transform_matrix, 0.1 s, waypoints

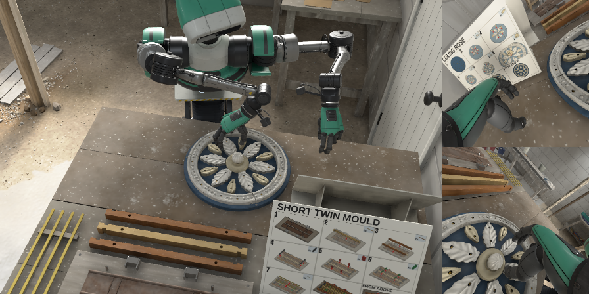R 464 66 115, 1 0 -100, 15 -99 0, 56, tips 14 11 124, 24 83 126, 6 82 125, -10 40 63, -22 40 57. L 471 381 112, -1 -1 -100, -100 0 1, 49, tips 15 -14 125, 24 -79 125, 6 -79 125, -10 -40 66, -21 -40 59. Base. Camera 1579 -47 1309, -68 5 -73, 5 100 1
right matrix: 0.989 0.151 0.008 0.464 0.151 -0.989 0.002 0.066 0.008 -0.001 -1.000 0.115; gripper: 0.056; thumb: 0.014 0.011 0.124; index: 0.024 0.083 0.126; middle: 0.006 0.082 0.125; ring: -0.010 0.040 0.063; little: -0.022 0.040 0.057
left matrix: -0.003 -1.000 -0.006 0.471 -1.000 0.003 -0.013 0.381 0.013 0.006 -1.000 0.112; gripper: 0.049; thumb: 0.015 -0.014 0.125; index: 0.024 -0.079 0.125; middle: 0.006 -0.079 0.125; ring: -0.010 -0.040 0.066; little: -0.021 -0.040 0.059
base: 0.000 0.000 0.000

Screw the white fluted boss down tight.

right matrix: 0.959 0.282 -0.004 0.442 0.282 -0.959 0.002 0.024 -0.004 -0.003 -1.000 0.147; middle: 0.006 0.082 0.126; ring: -0.010 0.041 0.065; little: -0.021 0.040 0.058
left matrix: -0.005 -1.000 -0.007 0.470 -1.000 0.006 -0.009 0.381 0.009 0.007 -1.000 0.112; gripper: 0.050; thumb: 0.015 -0.015 0.125
